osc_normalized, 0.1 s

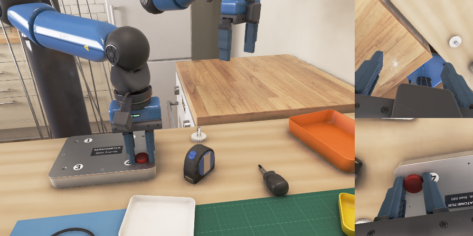R 593 -78 48, 0 0 -100, -58 -82 0, 29. L 589 246 206, 0 0 -100, 0 -100 0, 94. Base. Camera 983 -314 371, -67 58 -47, 67 74 -4

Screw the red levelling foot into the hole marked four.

[0.000, 0.000, 0.000, 0.000, 0.000, -0.331, 0.51, 0.000, 0.000, 0.000, 0.000, 0.000, 0.000, -1.00, 0.000, 0.000, 0.000]
